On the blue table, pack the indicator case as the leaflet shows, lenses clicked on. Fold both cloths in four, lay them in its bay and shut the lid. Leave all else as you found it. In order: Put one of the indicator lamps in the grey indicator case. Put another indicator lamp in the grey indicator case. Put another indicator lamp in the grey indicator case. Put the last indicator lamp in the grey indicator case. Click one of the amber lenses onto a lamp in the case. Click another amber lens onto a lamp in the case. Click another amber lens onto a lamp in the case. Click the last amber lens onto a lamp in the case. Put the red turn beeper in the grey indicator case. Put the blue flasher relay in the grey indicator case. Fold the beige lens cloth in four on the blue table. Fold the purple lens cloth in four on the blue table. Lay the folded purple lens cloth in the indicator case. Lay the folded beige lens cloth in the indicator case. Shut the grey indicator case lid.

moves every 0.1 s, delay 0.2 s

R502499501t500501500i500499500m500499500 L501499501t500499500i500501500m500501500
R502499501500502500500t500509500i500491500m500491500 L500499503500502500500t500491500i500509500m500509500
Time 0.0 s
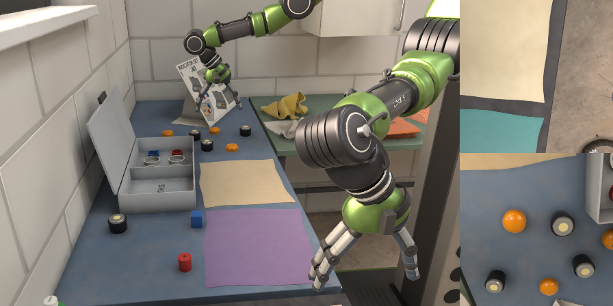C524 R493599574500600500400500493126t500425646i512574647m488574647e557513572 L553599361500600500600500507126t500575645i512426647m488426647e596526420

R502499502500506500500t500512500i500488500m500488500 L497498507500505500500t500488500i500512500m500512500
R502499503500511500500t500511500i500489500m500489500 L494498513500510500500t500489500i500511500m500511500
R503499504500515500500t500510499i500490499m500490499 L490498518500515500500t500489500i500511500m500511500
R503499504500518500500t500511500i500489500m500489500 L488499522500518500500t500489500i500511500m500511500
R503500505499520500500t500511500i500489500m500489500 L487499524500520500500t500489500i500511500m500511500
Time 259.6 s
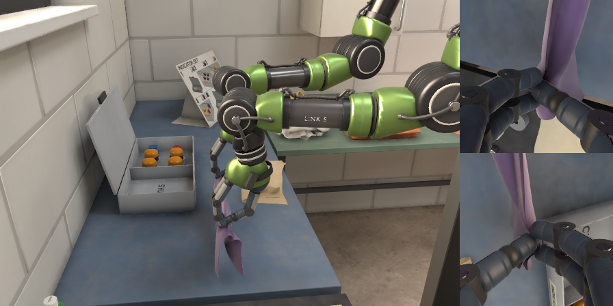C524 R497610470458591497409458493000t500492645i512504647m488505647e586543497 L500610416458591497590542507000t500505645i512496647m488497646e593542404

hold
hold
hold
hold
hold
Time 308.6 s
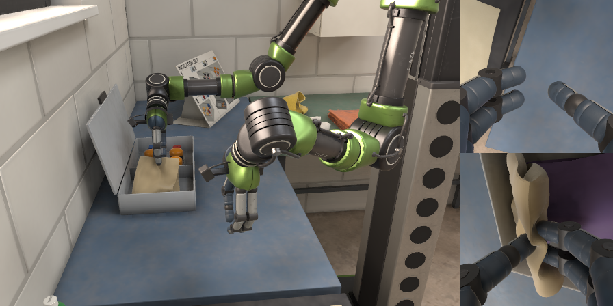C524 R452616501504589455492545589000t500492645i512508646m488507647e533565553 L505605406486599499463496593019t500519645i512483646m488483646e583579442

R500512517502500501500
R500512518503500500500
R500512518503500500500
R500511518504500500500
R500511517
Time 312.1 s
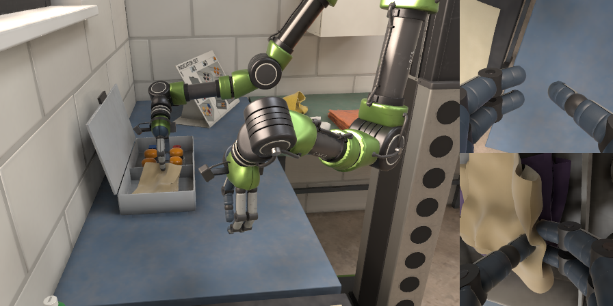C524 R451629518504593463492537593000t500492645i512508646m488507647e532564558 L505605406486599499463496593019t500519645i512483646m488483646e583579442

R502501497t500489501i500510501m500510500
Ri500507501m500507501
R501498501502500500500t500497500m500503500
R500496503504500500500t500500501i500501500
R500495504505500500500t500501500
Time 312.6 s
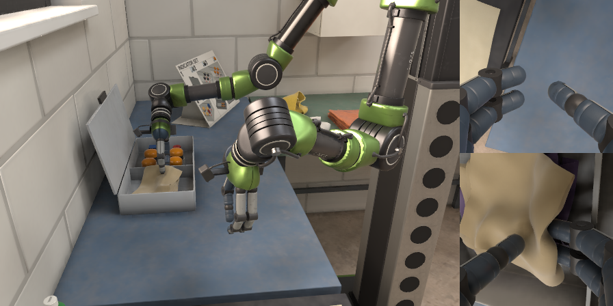C524 R451630516503593464492536593019t500481645i512517647m488517646e532564557 L505605406486599499463496593019t500519645i512483646m488483646e583579442

R500494505506500501500i500499500m500499500
R501492506506500501500
R501490508506500501500
R501488510506500500500
R501485511507500500500
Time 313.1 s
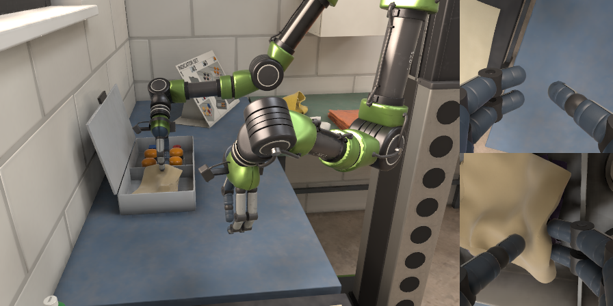C524 R450627518502596472492528596018t500482645i512517646m488517646e533565556 L505605406486599499463496593019t500519645i512483646m488483646e583579442

R500481513508500501500
R500478515509500501500
R500475515509500501500
R500474515508500501500
R500476513507500500500
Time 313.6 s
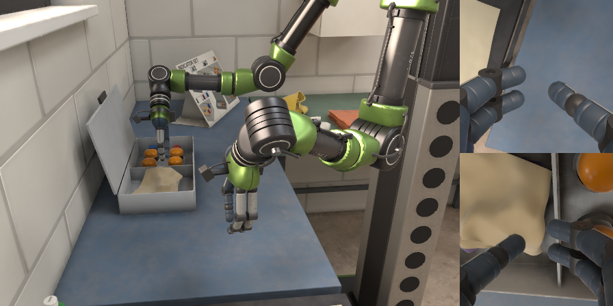C524 R450619525501599484491516598018t500482645i512517646m488517646e535566556 L505605406486599499463496593019t500519645i512483646m488483646e583579442

R500480511
R500487506503500500500
R501493503501500500500
hold
hold
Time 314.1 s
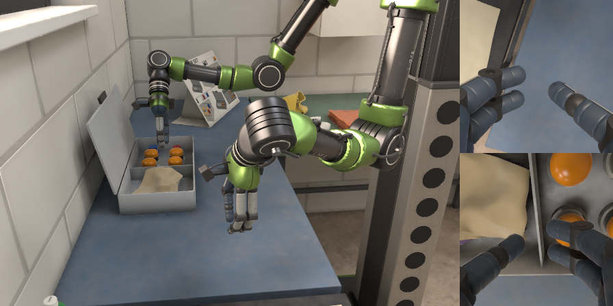C524 R450612529501600491491509599018t500482645i512517646m488517646e534566557 L505605406486599499463496593019t500519645i512483646m488483646e583579442

hold
R501497501 L501498501
R501492501e499492500 L501492501e499492499
R501483501e499483500 L501483501e499483499
R501475500e498475500 L501475500e498476499
R501469500e498473500 L501469500e497474498
R501470500e498473500 L501470500e498474498
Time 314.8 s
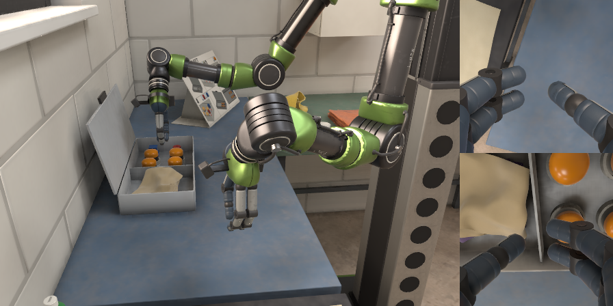C524 R450609529501600491491509599018t500482645i512517646m488517646e534563557 L504603407486599499463496593019t500519645i512483646m488483646e583577442

R501471500e498473500 L501471501e498474499
R501474501e499473500 L501473501e499474499
R501473501e499473500 L501473501e499474499
R501474501e499474500 L501474500e499474499
R501475500e499474500 L501476500e499475499
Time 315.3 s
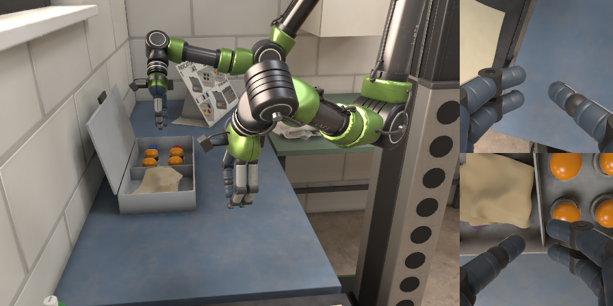C524 R450596529501600491491509599018t500482645i512517646m488517646e534552557 L505590406486599499463496593019t500519645i512483646m488483646e582565441

R502480500e499475500 L501480500e500475500
R501488500e499481500 L501488501e501482501
hold
hold
hold
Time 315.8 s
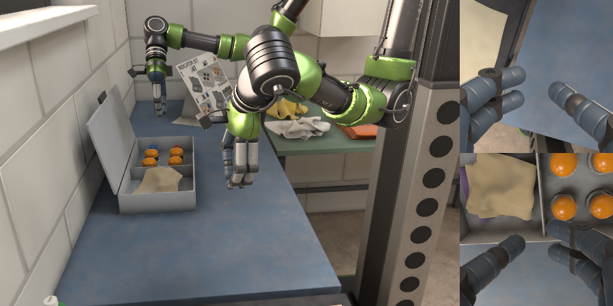C524 R450587529501600491491509599018t500482645i512517646m488517646e534541557 L504580406486599499463496593019t500519645i512483646m488483646e582555441

R500497501501498503500t500497500i500503500m500503500
R500496500502495505500t500489500i500511500m500511500
R499494500503491509500t500487500i500513500m500514500
R497493499504488512500m500511500
R497492499505486513500i500506500
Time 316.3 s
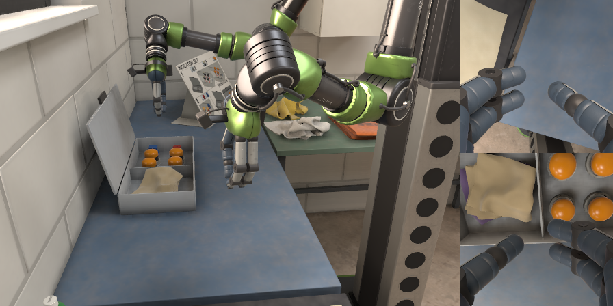C524 R449586529498600492489508599024t500479645i512520647m488520646e535541556 L504580407486599499463496593019t500519645i512483646m488483646e583554442

R497493499506486513500
R496493500506486514500 L501499500
R496493500506486514500
R496492500505486514500
R497492500505486514500
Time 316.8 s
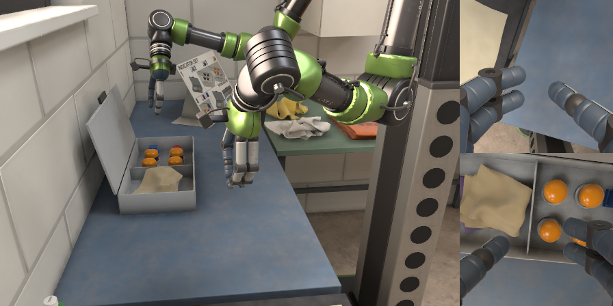C524 R447583528478598498467494594045t500469645i512530647m488530646e539543555 L505580406486599499463496593019t500519645i512483646m488483646e583554442

R496493500505486514500
R496493501506486514500
R496493500506486514500
R496493500506486514500
R495493500506486513500
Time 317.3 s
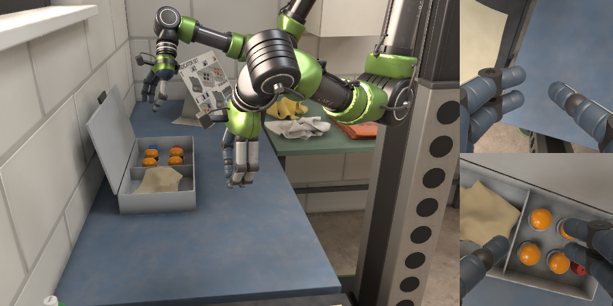C524 R444580528458591499450478584045t500469645i512530647m488530646e543545554 L505580406486599499463496593019t500519645i512483646m488483646e583554442

R493493500506486512500
R491493500508485509500
R488492500510485507500
R487492499512485506500
R486492499512485506500
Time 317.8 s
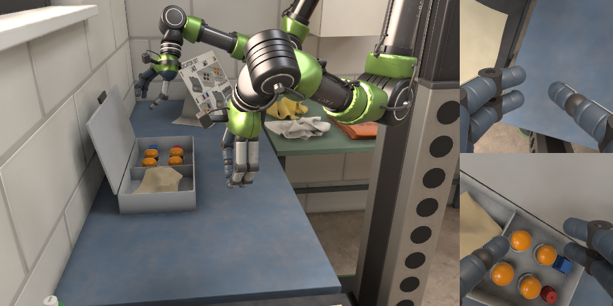C524 R440577528443582497439460568045t500469645i512530647m488530646e544546554 L505580406486599499463496593019t500519645i512483646m488483646e583554442

R486492499513485506500
R486491499513485506500
R486492500513485506500
R486492500512485506500
R486492500512485506500
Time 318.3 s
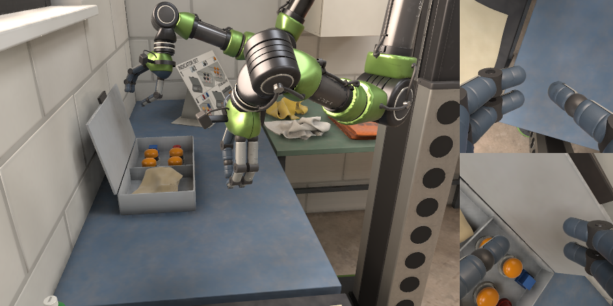C524 R434574527437578498430445546045t500469645i512530647m488530646e540543552 L504580406486599499463496593019t500519645i512483646m488483646e583554442

R486492500512485506500
R486492500512485505500
R486492500512485505500
R487492500511486505500
R490494500510488505500
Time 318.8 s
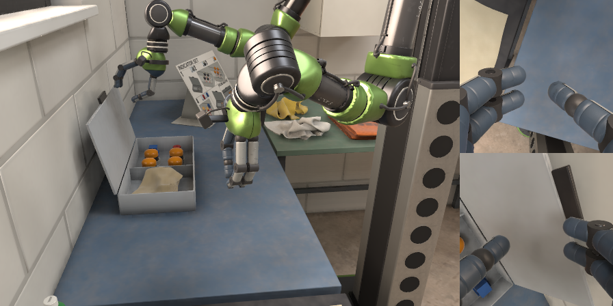C524 R426570527431572496428432514045t500469645i512530647m488530646e534540549 L505580406486599499463496593019t500519645i512483646m488483646e583554442

R492495500507491504500
R495496500505494503500
hold
hold
R501499501
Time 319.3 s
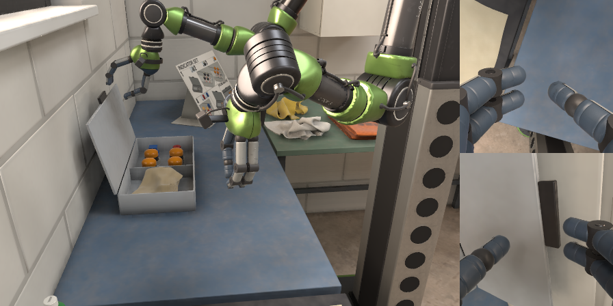C524 R422568527427568494432427496045t500469645i512530647m488530646e533539548 L505580406486599499463496593019t500519645i512483646m488483646e583554442

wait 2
R498501500t500495500i500505500m500505500
R495502500
R491505499500500499500t500496500i500504500m500504500
R488506498
R485507498501500498500
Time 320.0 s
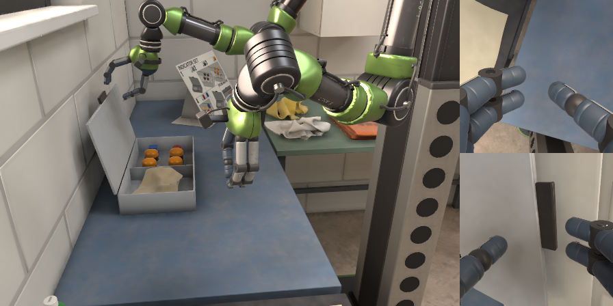C524 R421568526427568494432427494051t500465645i512533647m488533646e532538548 L505580406486599499463496593019t500519645i512483646m488483646e583554442

R485507498
R485507498
R487508498500500499500
R490510499500500499500
R494512500500500498500
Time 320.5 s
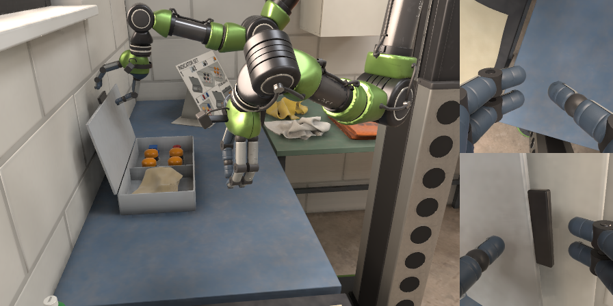C524 R414572525429570494430428494054t500464645i512535647m488535646e526533546 L504580406486599499463496593019t500519645i512483646m488483646e583554442

R499514500
R502516501
R504515501500500499500
R504513501
R503510501
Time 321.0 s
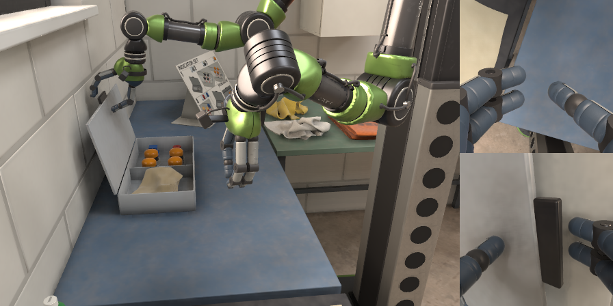C524 R411578525430571494429430494054t500464645i512535647m488535646e523531546 L504580406486599499463496593019t500519645i512483646m488483646e583554442

R503508501
hold
hold
hold
hold
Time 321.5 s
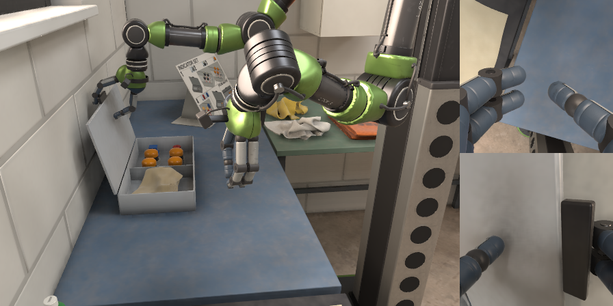C524 R412583525431572494428430494054t500464645i512535647m488535646e523531546 L505580406486599499463496593019t500519645i512483646m488483646e583554442

R502498501t500505500i500495500m500495500
R504497501
R506496501t500505500i500495500m500495500
R507496501t500505500i500501500m500501500
R506495501t500502500i500499500m500499500
R505495501t500506498i500494499m500495499
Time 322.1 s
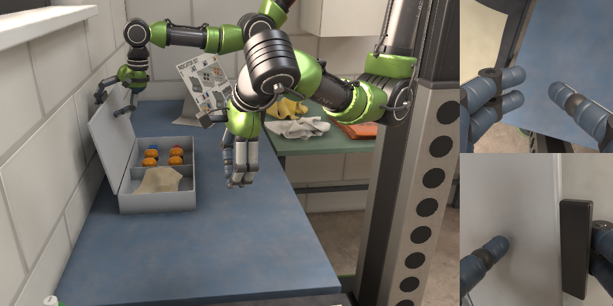C524 R414582525431572494428431494044t500470646i512531647m488531647e524532546 L504580406486599499463496593019t500519645i512483646m488483646e583554442

R505495501t500516495i500486497m500486497
R506495501t500524491i500479495m500479495
R507496501t500520492i500482495m500482495
R507497501t500489504i500505502m500505502
R507498501t500484506i500509503m500509503
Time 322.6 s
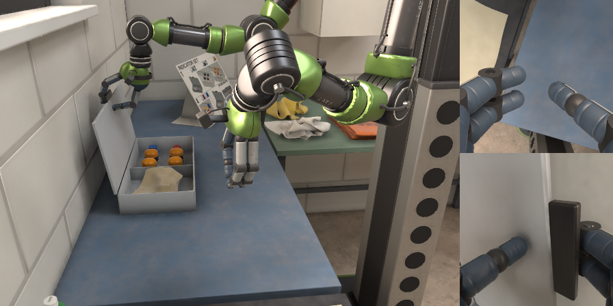C524 R415580525431572494428431494016t500486640i512519644m488519644e526533546 L505580406486599499463496593019t500519645i512483646m488483646e583554442

R507498501t500481507i500511504m500511504
R507498501t500492503i500505502m500505502
Rt500500501i500501500m500501500
Rt500503499i500498499m500498499
Rt500503499
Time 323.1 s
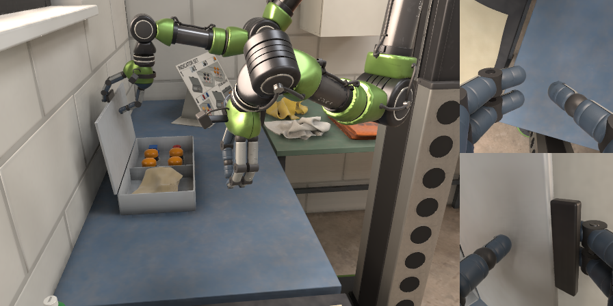C524 R418579525431572494428431494040t500470647i512527648m488528647e528536547 L504580406486599499463496593019t500519645i512483646m488483646e583554442

hold
R501499501
R502499501
R506498502499500500500
R511497502
R515497502
R516497502
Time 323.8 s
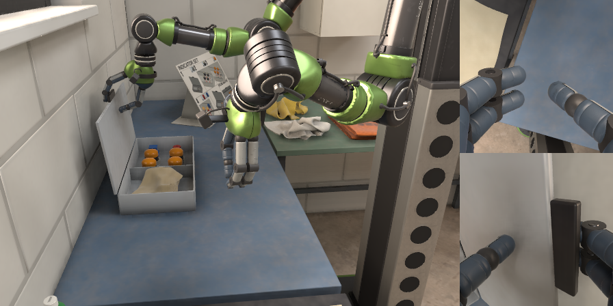C524 R419579525431572494428431494036t500473646i512526647m488526647e530537547 L504580406486599499463496593019t500519645i512483646m488483646e583554442

R517498502
R517498502
R518499502
R519499502
R519500503
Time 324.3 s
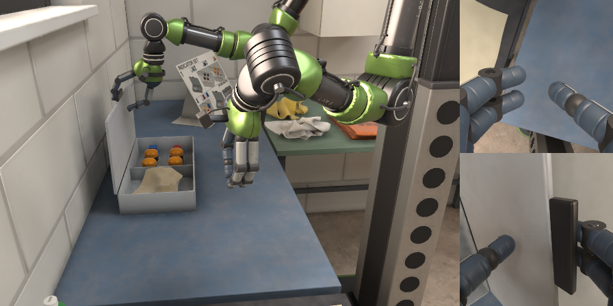C524 R425578526431572494428430494036t500473646i512526647m488526647e535540548 L505580406486599499463496593019t500519645i512483646m488483646e583554442

R520500503
R520501503
R521502502
R521503502500499501500
R521503503500499502500
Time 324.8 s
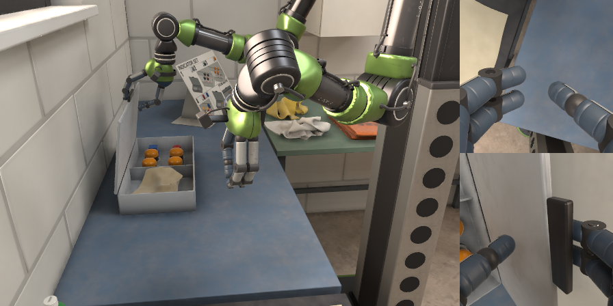C524 R433579527431572494428431494036t500473646i512526647m488526647e542544549 L505580406486599499463496593019t500519645i512483646m488483646e583554442

R520504503499500502500
R517503503499500503500
R511502502
R505501501500500501500
hold
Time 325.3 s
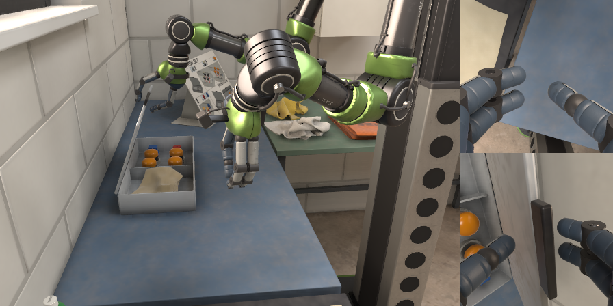C524 R442580528429570493430429494035t500473646i512526647m488526647e551549551 L505580406486599499463496593019t500519645i512483646m488483646e583554442

hold
hold
R506501501500500501500i500495500m500495500
R511503501501500502500
R516506501501500503500i500495500m500495500
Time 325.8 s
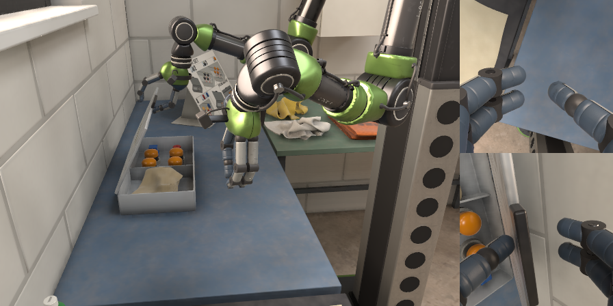C524 R443581528429570493431428494036t500473646i512526647m488526647e553549552 L504580406486599499463496593019t500519645i512483646m488483646e583554442

R517507501500500503500t500503499i500499499m500499499
R518508502499500503500t500511497i500494498m500494498
R518508502499500504500t500521492i500487495m500488495
R518509502500500504500t500525489i500482493m500483493
R518509502500500504500t500518492i500487495m500487495
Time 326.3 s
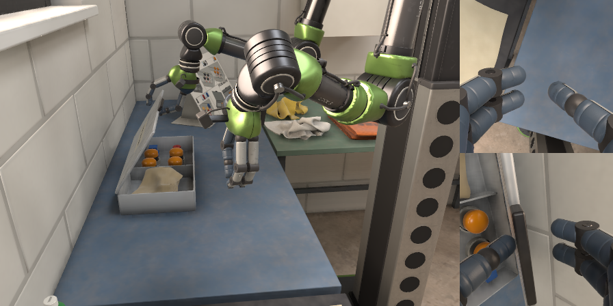C524 R449583528426567493433426494027t500476645i512520646m488520646e560551553 L505580406486599499463496593019t500519645i512483646m488483646e583554442

R518509502499500505500t500509497i500491498m500491498
R520510503499500505500t500503501i500496500m500496501
R521511503499500505500t500497503i500501502m500501502
R521513503500500505500t500494503i500505502m500505502
R520514502500500505500t500494502m500506502
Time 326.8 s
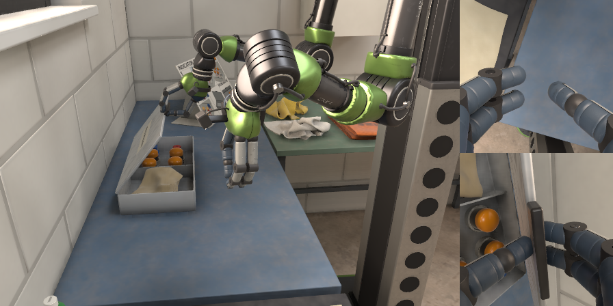C524 R457588529421561493439421495004t500489642i512510644m488510644e573554556 L504580406486599499463496593019t500519645i512483646m488483646e583554442

R520515502500500505500t500498501i500502501m500502501
R519517502499500505500t500495502i500506501m500505501
R518517502499500505500t500496502i500505501m500504501
R513512502499500504500t500496502
Rt500498501
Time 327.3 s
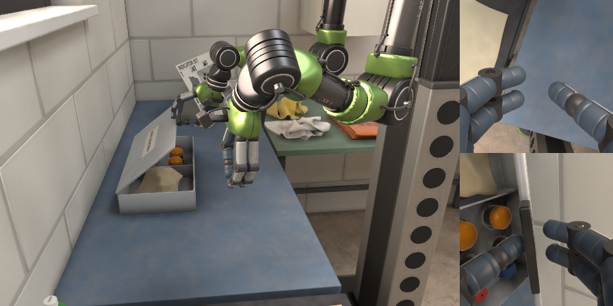C524 R464594529417556493444417495016t500482645i512515646m488515646e583555559 L505580406486599499463496593019t500519645i512483646m488483646e582554442

R503501501500500501500
Rt500501499
Rt500502499
R501500501
R503503501500500501500t500503499
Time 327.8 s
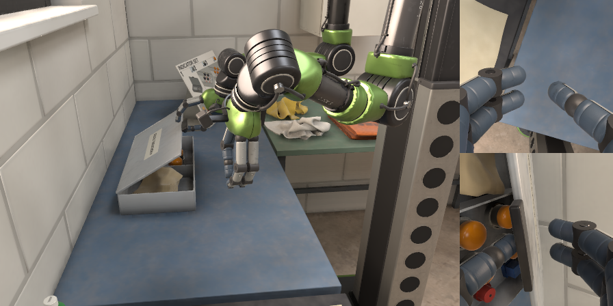C524 R467597530416553493447415495024t500477646i512519646m488519647e587555561 L504580406486599499463496593019t500519645i512483646m488483646e582554441

R505506501500500502500t500503499
R507509501500500503500t500503499
R508510501499500503500t500503499
R510512501499500503500t500503499
R510513501499500503500
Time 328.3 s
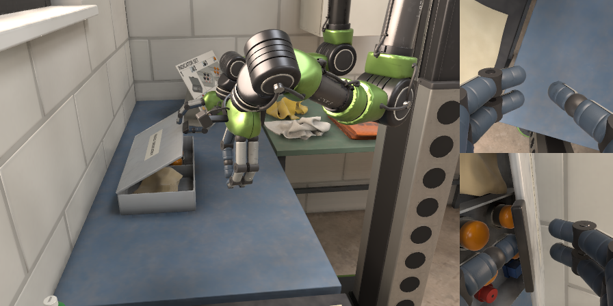C524 R469600530414551493449414495023t500479646i512519646m488519647e590555562 L505580406486599499463496593019t500519645i512483646m488483646e582554442

R510514501500500504500
R510516502500500504500
R510517501500500504500
R510517501500500504500
R510517501500500504500t500502500
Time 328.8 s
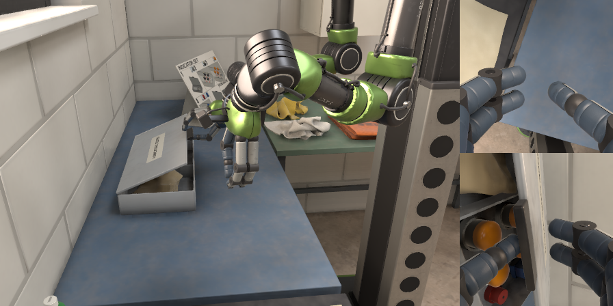C524 R472606530412547492453412496021t500480645i512519646m488519647e594554563 L505580406486599499463496593019t500519645i512483646m488483646e582554441

R509517501499500504500
R507516501499500504500
R506516501499500503500
R505515501500500503500t500501500
R504514501500500503500
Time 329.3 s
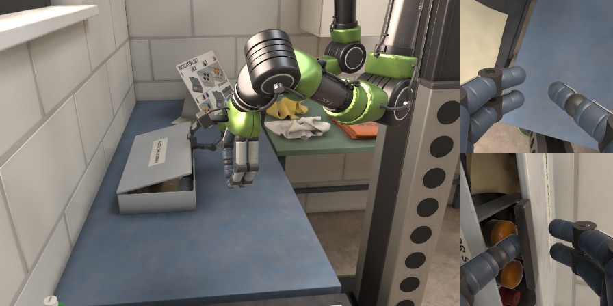C524 R476614530409541492459409497021t500481645i512519646m488519647e597554565 L505580406486599499463496593019t500519645i512483646m488483646e582554441

R504512501
R503509501500500502500
hold
R501502500t500501499
hold
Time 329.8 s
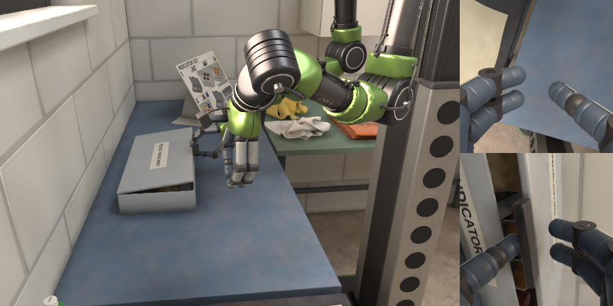C524 R477619530408538492462407497021t500480646i512519646m488519647e598554565 L505580406486599499463496593019t500519645i512483646m488483646e582554441

hold
hold
R501500501
R502502501
R502504501
R502506500t500501500
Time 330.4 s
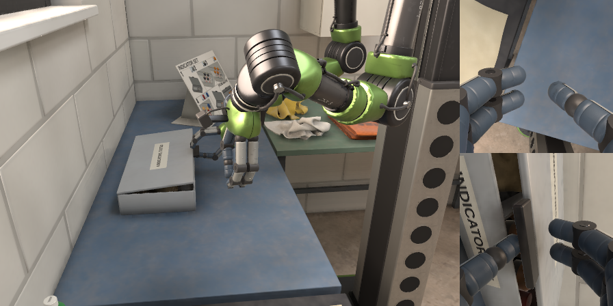C524 R477620530408537492463407497021t500480645i512519646m488519647e597554565 L504580406486599499463496593019t500519645i512483646m488483646e582554441

R502506500
R501506500
R501506501
R501506501
R501505501
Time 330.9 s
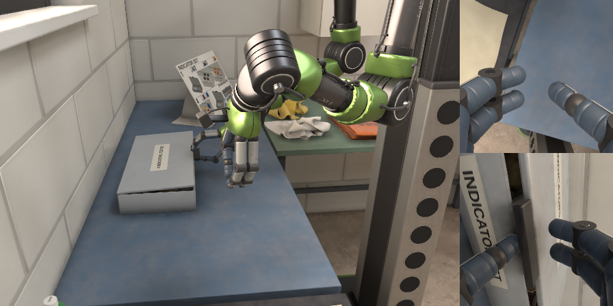C524 R477623530408537492463407497022t500480646i512519646m488519647e597554565 L505580406486599499463496593019t500519645i512483646m488483646e582554441

R501505500
R501505500
R501504500
R501504501
R501505501
